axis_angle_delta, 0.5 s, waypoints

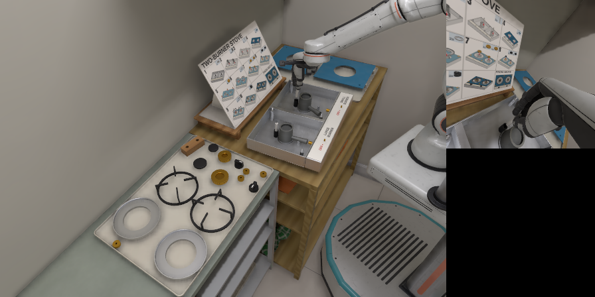R 613 105 136, 9 -7 -99, 79 -60 11, 0, tips 21 56 176, 34 78 178, 9 77 178, -14 60 80, -31 60 72. Base. Camera -181 983 942, 61 -36 -71, -58 -81 -8

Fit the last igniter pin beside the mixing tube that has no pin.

position: 0.1 -0.1 -0.8; rotation: -0.73 -0.66 -0.19 0.5; thumb: 0.1 1.0 -0.3; index: -0.1 -0.5 -0.2; middle: 0.0 -0.4 -0.2; ring: 0.0 0.0 0.0; little: 0.1 0.0 0.0
base: 0.0 0.0 0.0
